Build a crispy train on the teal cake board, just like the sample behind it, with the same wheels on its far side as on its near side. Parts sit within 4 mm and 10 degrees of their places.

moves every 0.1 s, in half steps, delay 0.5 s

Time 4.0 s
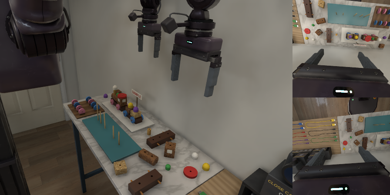C526 R530551369500600500443500582110e469466324 L503553466500600500443500582110e429476485

hold
hold
hold
R498502494
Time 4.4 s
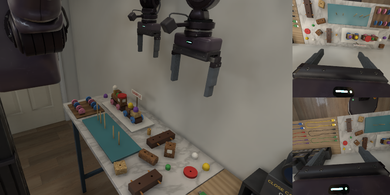C526 R531551368499600500443499582110e469467324 L503553464500600500443500582110e430477484

R501504489502504499500
R500506485504508499500 L497500499
R496510480504510501500
R494514475506512500500
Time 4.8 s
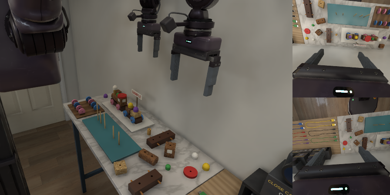C526 R530551368500600500443500582110e469467324 L503553465500600500443500582110e429477485

R495520470506514500500
R492528469508516500500
R491536469509518501500
R488544474511518503500e499546463
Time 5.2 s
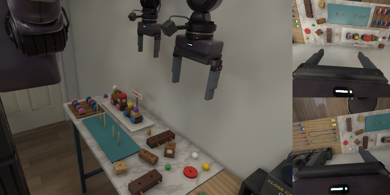C526 R531552366500600502446498584110e469468322 L503553465500600500443500582110e430477484

R486552481512518505500e503556461
R480560489513516507500e505562463
R477566501511514507500e508566466
R474570516511512509500e515570472
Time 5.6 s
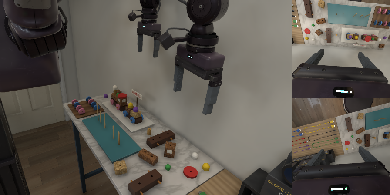C526 R530558359500600508456492590110e466473315 L503553465500600500443500582110e429477485

R470574530511510509500e521576479
R469572543511506509500e524578484
R467570554509500510500e531576492
R464566566507496510500e541576504
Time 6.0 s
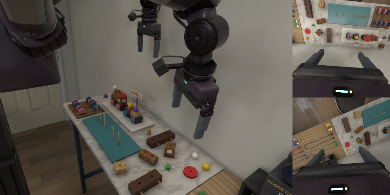C526 R527571355497598518469482593110e465485306 L503553465500600500443500582110e429477484

R462560574507494508500e543570512
R463552576504492505500e546560521
R460546575499488504500e551548528
R462538573498484501500
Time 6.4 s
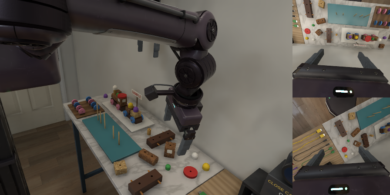C526 R521587363491596526476472593110e468501301 L503553465500600500443500582110e429477485

R464532568496484499500
R468526560492482496500e553532542
R474520550492482494500e550506547 Le506502492
R481514541491482490500e548492546
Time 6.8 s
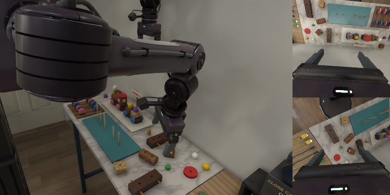C526 R514600379483594529473467591110e477515303 L503553465500600500443500582110e429477485

R483512534488482489500e546486548
R491510524488484487500e539484545
R496508514488486487500e531486541
R500504508488488487500e526484538
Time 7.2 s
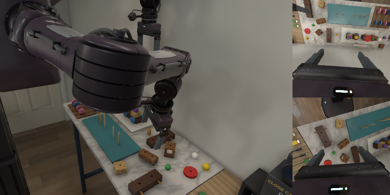C526 R507608393481596522461472588110e488523312 L503553465500600500443500582110e429477485

R503502503488490487500e524480537
R504500501490492488500e519478528
R506496498493492490500
R505498496493494492500e511480524
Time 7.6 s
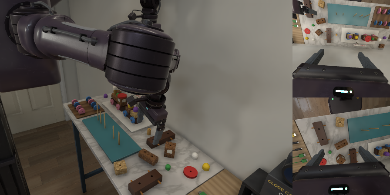C526 R505611400487598512448483584110e497521321 L503553465500600500443500582110e429477484

R503498497494496494500
R502496499496498495500
hold
R498498501
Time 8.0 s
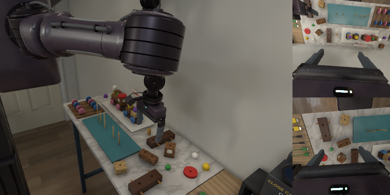C526 R506611400496600504441494581110e502517329 L503553465500600500443500582110e429477484

hold
hold
hold
hold
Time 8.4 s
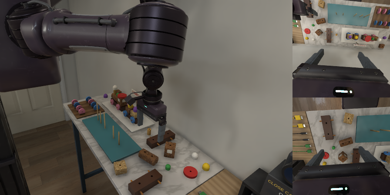C526 R507611400500600500439500579110e503514332 L503553465500600500443500582110e429477484

hold
R494498500
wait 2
R497498499500500500460
R498508492500500500460 L494500502500506500500
R496520480500500500460 L490504503500514500460
R493542463 L478514509499524498460e488494516
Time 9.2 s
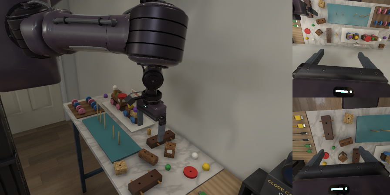C526 R507611400500600500439500579110e503514332 L503553465500600500443500582110e429477484

R492560448499500498460 L461524516499532498460
R489572438501500497466 L441536525500536500500
R491576436 L428546531500536500460
R492576440500500500500e474530470 L421554537500534500460
R494570447e481528481 L418560540500532500472
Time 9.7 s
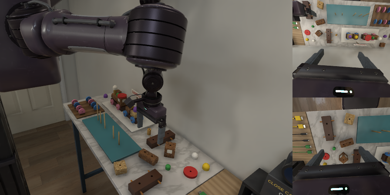C526 R507613397500600500439500579106e502515330 L502553465500600500447500585110e429476485

R495552464 L416562539500530500500
R495532485 L415560537500528500500e453514550
R497514497 L416560539500526500500e453514544
L416560539500524500500e454518541
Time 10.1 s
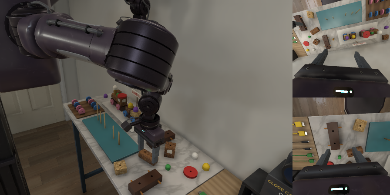C526 R506629385500600500439500579070e497521321 L491561470500600500471500596078e421476497

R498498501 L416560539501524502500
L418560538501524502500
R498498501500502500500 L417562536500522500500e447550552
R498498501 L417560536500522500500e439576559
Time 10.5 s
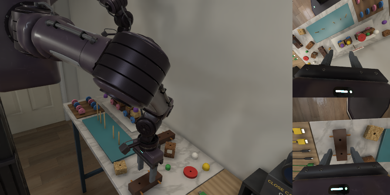C526 R505641376500600500439500579057e494525319 L473575478501600500495500600050e410478510

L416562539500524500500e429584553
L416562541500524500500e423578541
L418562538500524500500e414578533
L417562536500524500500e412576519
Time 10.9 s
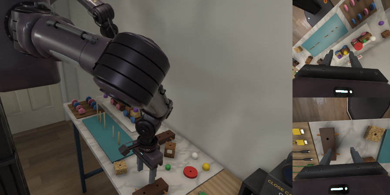C526 R505642376500600500439500579057e495525319 L456589487500600500514500599050e398483520

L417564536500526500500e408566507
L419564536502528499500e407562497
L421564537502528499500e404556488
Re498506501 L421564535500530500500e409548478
